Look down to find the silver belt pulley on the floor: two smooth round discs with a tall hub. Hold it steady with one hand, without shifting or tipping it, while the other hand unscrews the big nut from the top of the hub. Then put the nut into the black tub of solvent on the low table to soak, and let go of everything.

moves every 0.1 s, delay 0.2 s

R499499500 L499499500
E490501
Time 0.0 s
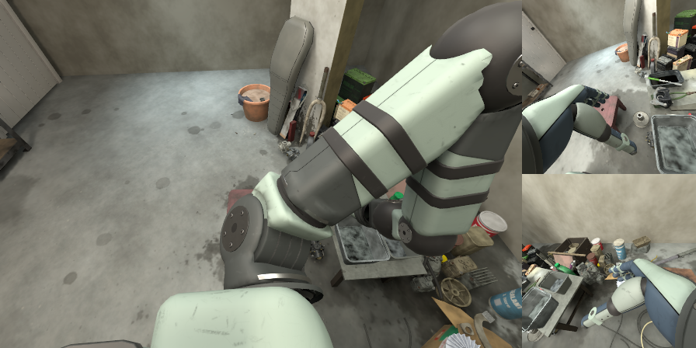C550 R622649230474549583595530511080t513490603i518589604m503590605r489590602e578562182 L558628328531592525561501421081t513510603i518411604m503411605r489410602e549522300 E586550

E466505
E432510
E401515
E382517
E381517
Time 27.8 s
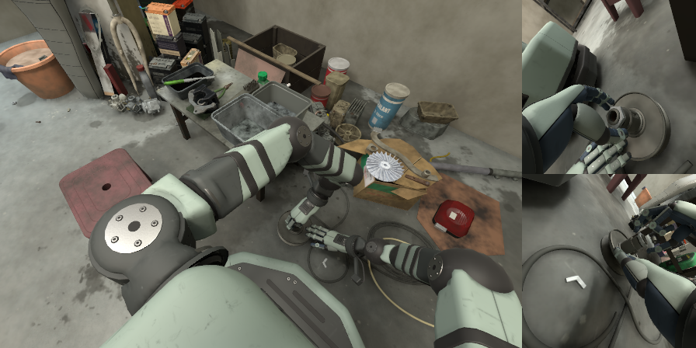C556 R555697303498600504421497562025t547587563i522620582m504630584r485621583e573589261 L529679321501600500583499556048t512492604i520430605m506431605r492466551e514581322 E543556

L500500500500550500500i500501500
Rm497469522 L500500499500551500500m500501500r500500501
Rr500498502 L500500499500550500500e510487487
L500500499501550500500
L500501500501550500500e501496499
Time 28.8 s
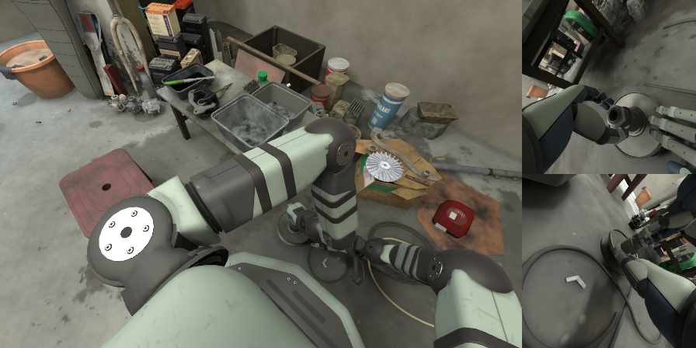C556 R555697303498600504421497562025t547587563i523620582m504630584r485621582e573589261 L528679321499600499527499404047t512491604i520431605m506431605r492466555e526570309 E543556

L500500500501540500500
Rr500499501 L500500500500534500500
Rm496470522r500499501 L500500500500532500500t500497500i500502500m500502500
Ri500499502 L500500501500530499500t500496500e492488508
L500500501500528499500t501492500i500504500m500504499r500500498e490492511
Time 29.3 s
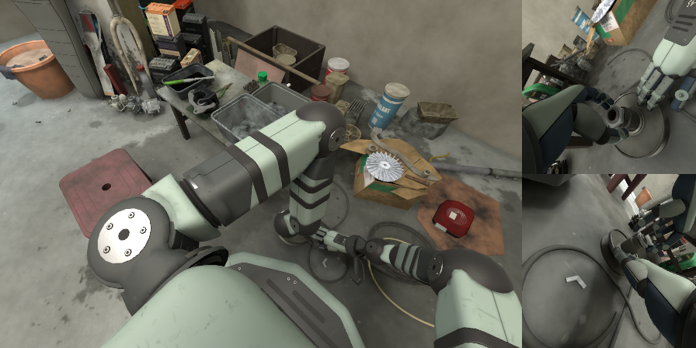C556 R555697303498600504421497562025t547587563i523620581m504630584r485621582e573589261 L528679321499600499448499414047t512491604i520431605m506431605r492466555e521565315 E543556

L501499501500528500500t500499500i500501500m500501500r500501500e488499513
Ri500497504r500499501 L501499500500522500500t500495500i500503500m500503500r500500499
Ri500496504 Lt500499500r500500501
Ri500498501 L501500500499501499500t500496500i500505500m500505500
Ri500496503 L501500500499497499500t500496500i500505500m500505500
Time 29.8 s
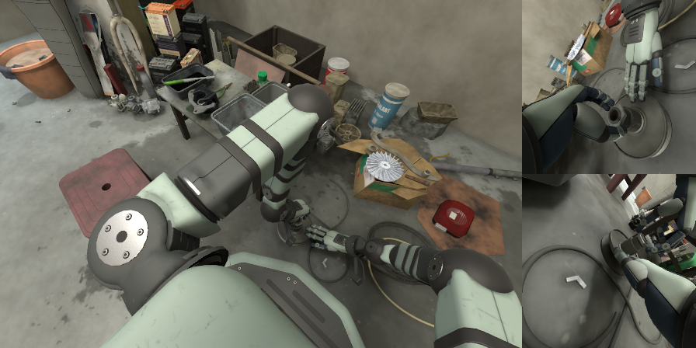C556 R555697303498600504421497562026t547587563i522621582m504630584r485621582e573589261 L528678321499600501414499450039t513486604i520434605m506434605r492467555e517562320 E543556

Ri500499501 L500501500499497500500i500505500m500505500
Ri500498502 L500501500500497500500t500501500m500501500
Ri500499502 L500500500500497500500t501496499m500503499
L500500500500497500500t501491498i500503499m500505498r500500498
L499501499500492501500t501487498i499504499m499506498e503498497
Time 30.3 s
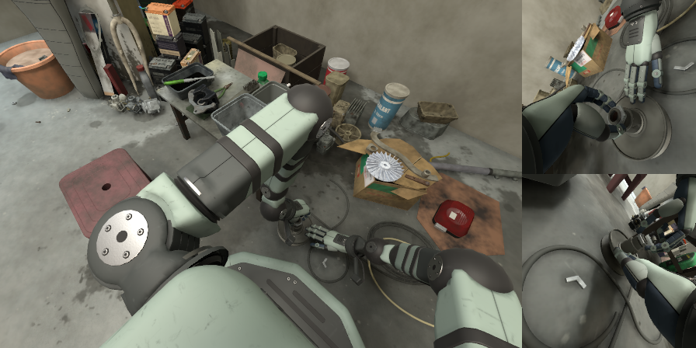C556 R555697303499600504421497562026t547587563i522621581m504630584r485621582e573589261 L529678321500600500415500448032t512483604i520440605m506438606r492466555e516562320 E543556

Rm497470522 L499502499499481501500r500500497e509500490
L500501499499474500500t501488498i499506499m499507498e511504488
L500501499500471500500m500508498r500500498e508509492
Rm497471522 L500501499500468500500r500500498
L500501500500464500500t502489498r500500498
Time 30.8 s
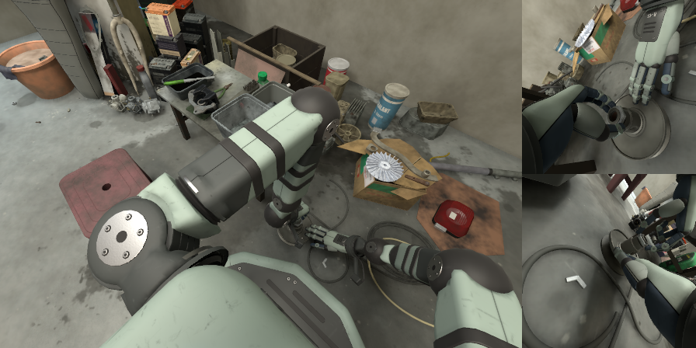C556 R555697303499600504421497562026t547587563i522621581m504630584r485622582e573589261 L529679321499600499430499428030t512481604i519440605m505438605r492466553e519562317 E543556

L499501500500461500500
Ri500498501r501500501 L499501499500455501500t503488498r500500498
L500501499500450501500
R503513494r501499501 L500501499500449500500
Ri500497502r501499501 L499501499500449500500t502488497r500499498
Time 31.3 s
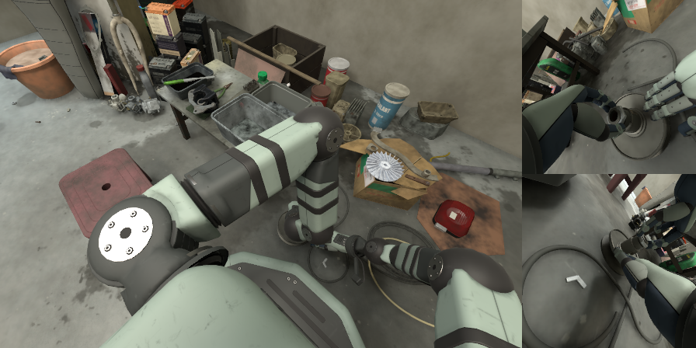C556 R555697303499600504421497562026t547587563i522621581m503631583r485622582e573589261 L529678322500600499492499400029t512482604i520440605m506439605r492466550e522570315 E543556

L499501499499448500500e503507496
Ri501497503 L500501499499449500500
Ri501498502r500499501 L500501499499449500500e501508499
Ri501499502 L500502499499449500500r500499499e500508500
Ri500499503 L500501500499450500500
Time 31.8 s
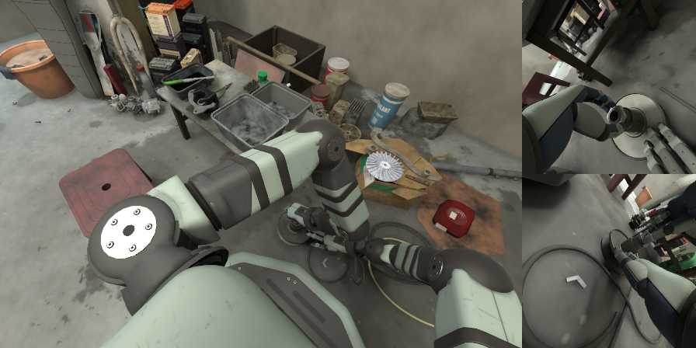C556 R555697303499600503421497562025t547587563i522620581m503631583r486622581e573589261 L528678322500600500577500436029t513482604i520440605m506439605r492465548e523575313 E543556

Ri500498503r500498501 L500501500499450500500e490512511
Ri500497503 L500501500499450500500
Ri500498503 L499501500500451499500e480509522
Ri500498503r500498502 L499501500500450499500t500488498
L499501500499456500500
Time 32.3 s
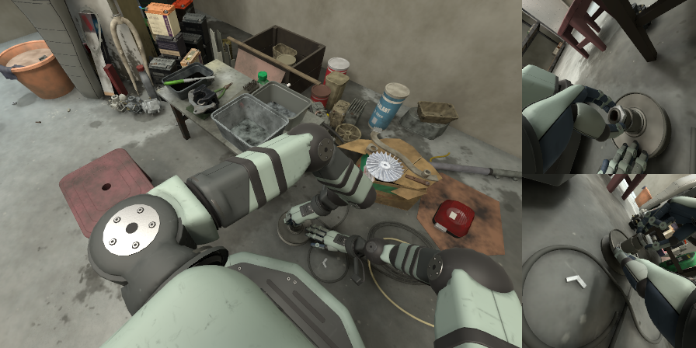C556 R555697303499600503421497562026t547587563i523620581m503631583r485621581e573589261 L529678321500600500597500526029t514482604i520440605m506439605r492464547e519580317 E543556

Rr500498503 L499501500499474500500
Rr500499502
L500501500
Rr500498502
Ri500498502r500499502 Lt501491498i500503499m500504499
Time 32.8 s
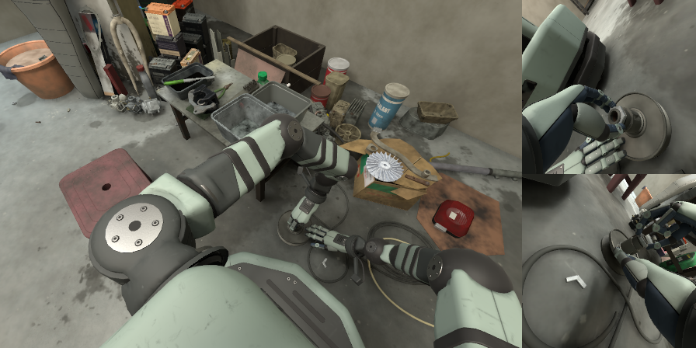C556 R555697303499600503421497562026t547587563i523621581m503631583r485621582e573589261 L529678321500600500565500576029t512482604i520441605m506439605r492464547e508583327 E543556

L500501500500502500500t500498500i500501500m500501500
L500501500500503500500t500501500i500499500m500499500
Rr499499501 L500501500500503500500
L500501500500509500500t500501500i500499500m500499500
L500500500500527500500t500501500i500499500m500499500
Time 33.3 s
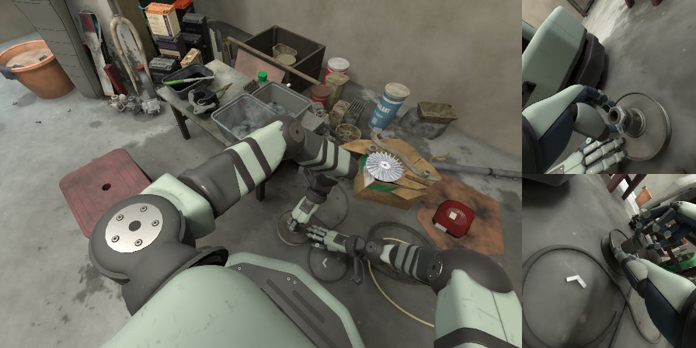C556 R555697303499600503421497562026t547587563i522621581m503631583r485622582e573589261 L529678321500600500566500575032t512483605i520440605m506438605r492464547e509583327 E543556

Rr500499500 L500499499500543500500t500504500i500496500m500496500
L500500499501550500500t500507500i500492500m500493500r500501503
Rr500499501 L500500500501550500500i500491500r500502505
Rr500498502 L500500500500550500500i500495500m500497500r500502506
Rr500499502 L500500500500550500500t500501500i500499500r500501505
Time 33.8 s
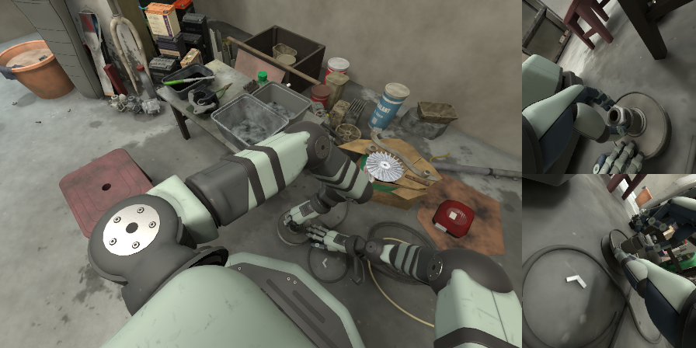C556 R555697303499600503421497562026t547587563i522621581m503631583r485622581e573589261 L529679321501600500598499519042t512488605i520434605m506433605r492465548e519579317 E543556

Ri500497502m498470523r500498502 L500500499501550500500r500500504
L500500499501549500500e510487487
Ri500497503 L500500500500549500500r500500502e504491492
Ri500499502 L500500500500550500500e498496503
Rr500498503 L500500500500550500500e494501510
